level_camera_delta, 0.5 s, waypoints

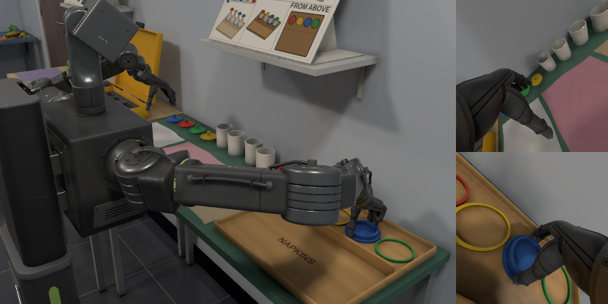R 336 619 923, 0 100 0, 81 0 58, 72, tips 13 -4 104, 21 80 105, 5 81 105, -9 35 47, -18 35 43. L -231 462 1426, 0 100 0, -81 0 -58, 81, tips 13 10 103, 18 -89 104, 3 -90 105, -11 -90 102, -24 -88 86. Base. Camera 645, 0 41 91, 100 0 0

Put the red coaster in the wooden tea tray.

R500500500500500500508t500494499i499510499m500509500r500499507l501499505 L500500500 B500500500
